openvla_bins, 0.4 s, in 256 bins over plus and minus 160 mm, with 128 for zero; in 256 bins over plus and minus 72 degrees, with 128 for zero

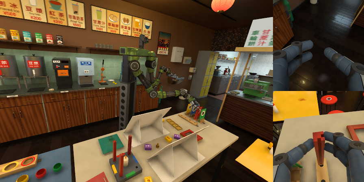R 675 183 1245, 37 74 -57, -88 7 -47, 12, tips 0 -14 144, 12 15 147, -12 16 146. L 568 -265 1941, 44 36 82, 81 23 -54, 20, tips 0 19 145, 12 -18 147, -12 -18 146. Base. Camera 722, 7 -95 -31

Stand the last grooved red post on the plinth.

128 128 127 128 128 128 0 128 128 129 128 127 128 128 128 128 128 128 128 128 128 128 41 128 128 128 128 128 128 128 128 128 128 128 128
